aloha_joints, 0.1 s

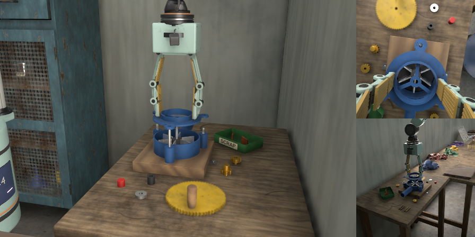R joints -12 25 115 0 40 102, 670 131 157, 0 0 -100, -100 0 0, 95. Torso joints 30. Base. Camera 877 -734 407, -22 93 -30, 97 23 1
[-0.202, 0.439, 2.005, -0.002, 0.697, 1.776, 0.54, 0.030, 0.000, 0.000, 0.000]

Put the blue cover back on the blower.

[-0.202, 0.444, 2.009, -0.001, 0.688, 1.775, 0.48, 0.030, 0.000, 0.000, 0.000]
